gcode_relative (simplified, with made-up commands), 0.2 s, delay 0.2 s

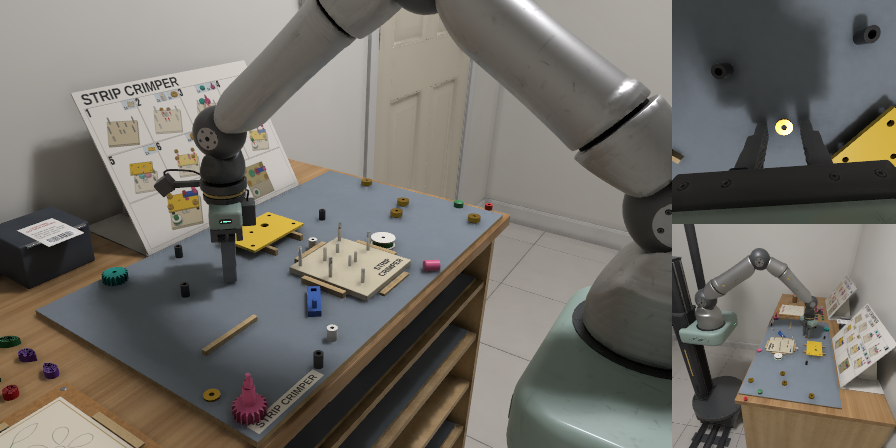R 623 99 24, 0 0 -100, 71 -70 0, 36. Base. Camera 23 670 486, 51 -74 -43, -82 -57 1

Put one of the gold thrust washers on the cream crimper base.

G91 G1 X0.7 Y0.4 Z-3.5 A0.0 B0.0 C0.0 S34.9
